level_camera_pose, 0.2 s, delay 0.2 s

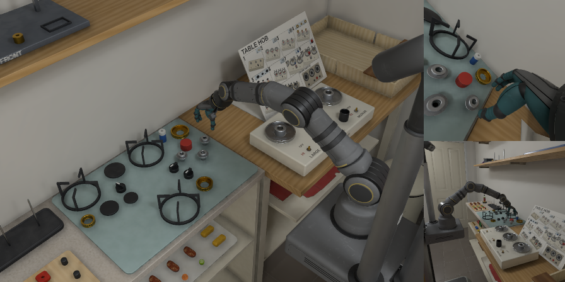R -51 1051 1278, -1 100 1, -72 -2 69, 55, tips 13 5 105, 18 73 105, 4 73 105. Base. Camera 1159, -2 66 75, 100 3 0
R487763570499600501428498569055t500500500i500500500m500500500 B500500500

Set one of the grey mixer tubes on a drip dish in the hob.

R486780569
